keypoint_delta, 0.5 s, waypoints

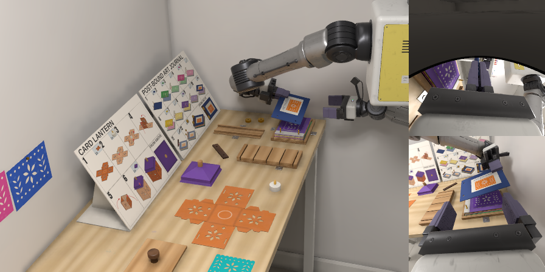R 404 986 2005, -93 6 36, 36 0 93, 94. L 260 994 2141, 93 18 -32, 10 -96 -25, 2. Base. Camera 1937, -3 47 88, 100 6 0

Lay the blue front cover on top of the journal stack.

R500500500 L508552500499470495504462492 B500500500
